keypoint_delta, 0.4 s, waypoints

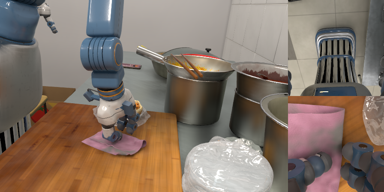R -35 309 598, 20 93 30, 51 -36 78, 10, tips 0 -16 114, 15 16 117, -15 16 117. L -487 149 1277, 0 100 0, 100 0 -8, 115, tips 0 72 116, 15 -71 117, -15 -71 117. Camera 360, 3 34 94, 100 -8 0

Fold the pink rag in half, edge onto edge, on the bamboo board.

R502497504493504487501502499t500494503i500501500m500501500 L500500500
